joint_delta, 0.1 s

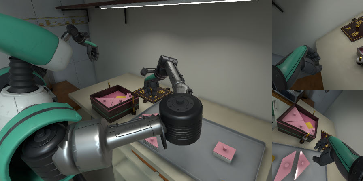R joints 111 38 -92 86 115 -63 -30, 565 -56 136, -1 -1 -100, 28 96 -1, 23, tips 15 28 124, 24 66 125, 6 66 125, -10 42 64, -22 39 59. L joints 71 69 -21 99 66 -98 24, 529 430 245, 1 -1 -100, -98 -18 0, 18, tips 15 -30 124, 21 -63 125, 4 -63 125, -12 -64 121, -28 -65 109. Torso joints 186. Base. Camera 37 -533 529, 59 66 -46, 73 -68 -3

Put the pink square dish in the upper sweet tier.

R514602481550477513546501t500500500i500500500m500500500r500499500l500500500 L498501500501500501501500t500501500i500500500r500501500l500500500 T501 B500500500
